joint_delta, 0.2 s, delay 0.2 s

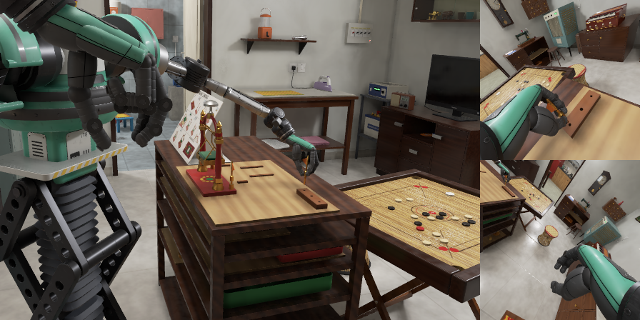R joints 56 64 -13 82 94 -99 -37, 469 -412 449, 5 5 -100, 65 76 7, 24, tips 15 27 124, 23 66 125, 6 66 125, -10 40 66, -22 40 59. L joints 14 76 -38 52 145 -35 -50, 423 642 92, 17 -26 -95, -97 -23 -10, 4, tips 15 -38 124, 24 -55 125, 6 -58 125, -10 -43 56, -22 -42 51. Torso joints 397. Base. Camera 762 -794 563, -36 89 -29, 92 39 3

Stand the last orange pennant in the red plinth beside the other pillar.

R499500500500500501500500t500500500r500500500l500500500 L371570583555577499478496t500491497i499504499m500505498r500501500l500500500 B500500500
